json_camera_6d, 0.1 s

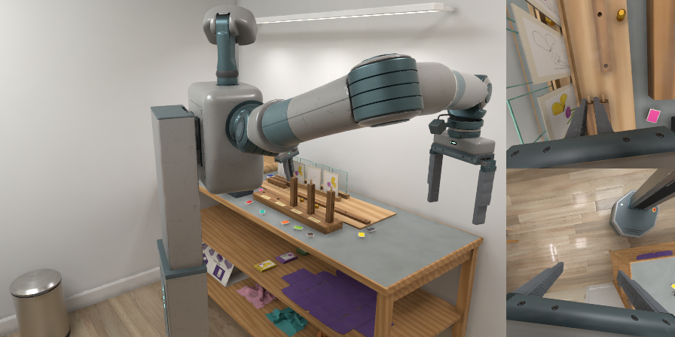R 456 87 957, 2 96 29, -31 -27 91, 128. L 198 50 2223, 19 89 42, -79 39 -48, 17. Base. Camera 774, -2 -96 -30
{"right": {"position": [0.456, 0.087, 0.957], "rotation": [-0.951, 0.111, -0.289, -0.309, -0.270, 0.912], "gripper": 0.128}, "left": {"position": [0.198, 0.050, 2.223], "rotation": [0.588, 0.238, -0.773, -0.786, 0.394, -0.477], "gripper": 0.017}, "base": [0.000, 0.000, 0.000]}

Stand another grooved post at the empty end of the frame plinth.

{"right": {"position": [0.456, 0.087, 0.956], "rotation": [-0.951, 0.111, -0.289, -0.309, -0.272, 0.911], "gripper": 0.128}, "left": {"position": [0.198, 0.053, 2.230], "rotation": [0.601, 0.227, -0.767, -0.777, 0.390, -0.493], "gripper": 0.017}, "base": [0.000, 0.000, 0.000]}
